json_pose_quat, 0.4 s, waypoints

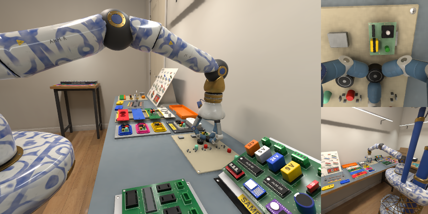R 674 89 9, 1 0 -100, 86 -51 1, 20, tips 0 -17 133, 16 9 133, -16 9 133. Base. Camera 378 -347 265, 23 94 -26, 97 -24 2
{"arm": {"position": [0.674, 0.089, 0.009], "rotation": [0.002, 0.870, 0.493, 0.004], "gripper": 0.020, "thumb": [0.000, -0.017, 0.133], "index": [0.016, 0.009, 0.133], "middle": [-0.016, 0.009, 0.133]}, "base": [0.000, 0.000, 0.000]}

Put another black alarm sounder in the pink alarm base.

{"arm": {"position": [0.674, 0.088, 0.017], "gripper": 0.005, "thumb": [0.000, -0.015, 0.132], "index": [0.012, 0.007, 0.131], "middle": [-0.012, 0.007, 0.131]}}
